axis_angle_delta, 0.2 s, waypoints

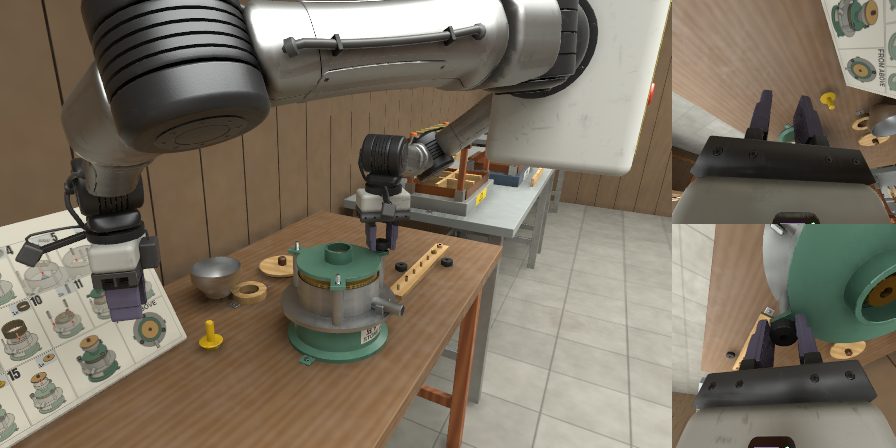R 290 55 178, 0 0 -100, 74 67 0, 29. L 465 484 189, 0 0 -100, 73 -69 0, 30. Base. Camera -71 789 505, 51 -79 -34, -84 -54 1

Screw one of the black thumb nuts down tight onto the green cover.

right position: 0.0 0.0 0.0; rotation: -0.24 -0.95 0.17 0.5; gripper: 4.4
left position: 0.0 0.0 0.0
base: 0.0 0.0 0.0
